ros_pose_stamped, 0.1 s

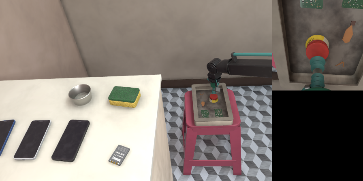R 806 443 514, 0 0 -100, 0 100 0, 40. Camera -210 936 1583, 75 -5 -66, -20 -97 -16
pose: {position: {x: 0.8056, y: 0.4429, z: 0.5138}, orientation: {x: 0.000, y: -1.000, z: 0.000, w: 0.000}}
gripper: {position: 0.0400}

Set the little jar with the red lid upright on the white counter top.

pose: {position: {x: 0.8101, y: 0.4422, z: 0.4940}, orientation: {x: 0.000, y: -1.000, z: 0.000, w: 0.000}}
